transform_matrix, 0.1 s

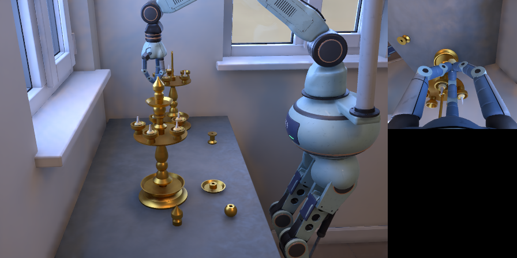R 596 -105 243, 0 -6 -100, 69 -72 4, 2, tips 0 -10 146, 8 4 146, -7 4 146. Base. Camera 525 1345 648, -5 -92 -39, -100 5 -1
matrix: 0.721 0.693 0.002 0.596 0.692 -0.720 -0.057 -0.105 -0.038 0.042 -0.998 0.243; gripper: 0.002; thumb: 0.000 -0.010 0.146; index: 0.008 0.004 0.146; middle: -0.007 0.004 0.146
base: 0.000 0.000 0.000

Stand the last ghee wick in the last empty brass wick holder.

matrix: 0.771 0.637 -0.001 0.565 0.636 -0.770 -0.052 -0.118 -0.034 0.039 -0.999 0.280; gripper: 0.000; thumb: 0.000 -0.006 0.144; index: 0.002 0.002 0.143; middle: -0.002 0.001 0.143
